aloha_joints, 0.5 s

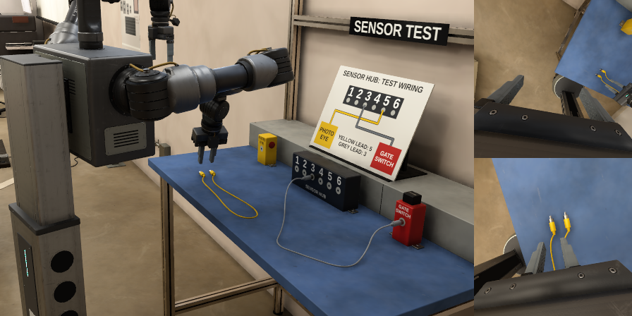R joints 98 9 -109 111 -53 -8 -63, 452 22 937, 9 33 -94, 96 -29 -1, 30. L joints 147 33 -140 89 -81 45 129, 513 386 1235, 0 0 -100, 0 -100 0, 110. Torso joints 758. Base. Camera -560 -1304 1478, 62 72 -31, 76 -65 2
[2.559, 0.578, -2.442, 1.555, -1.408, 0.777, 2.249, 1.00, 1.706, 0.156, -1.905, 1.939, -0.920, -0.141, -1.103, 0.27, 0.758, 0.000, 0.000, 0.000]

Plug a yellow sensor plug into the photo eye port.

[2.560, 0.579, -2.441, 1.557, -1.408, 0.777, 2.251, 1.00, 1.617, 0.074, -1.938, 1.795, -0.883, -0.179, -1.175, 0.27, 0.758, 0.000, 0.000, 0.000]
